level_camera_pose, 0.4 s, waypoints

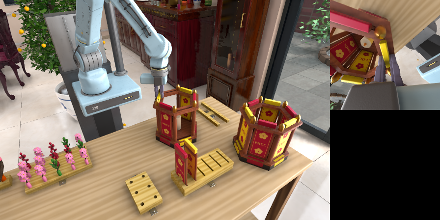R -36 418 723, -1 100 -7, -99 0 13, 10. Camera 615, -2 57 82, 100 4 0
R491604431499600493401500513010

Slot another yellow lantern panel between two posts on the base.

R491604431499600493401500513025
